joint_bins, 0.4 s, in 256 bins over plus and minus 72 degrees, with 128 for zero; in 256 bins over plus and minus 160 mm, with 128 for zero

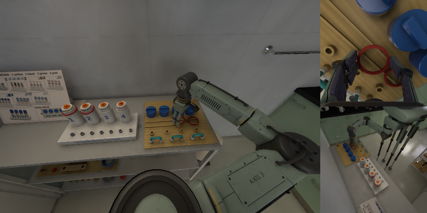R joints 81 93 -81 118 97 -96 -7, 621 -155 56, 0 0 -100, 71 -71 0, 66. Torso joints 615. Base. Head -5 45. Camera 237 -7 547, 71 -6 -71, -9 -100 0

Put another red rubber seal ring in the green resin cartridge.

115 137 137 129 140 125 141 121 128 128 128 128 128 128
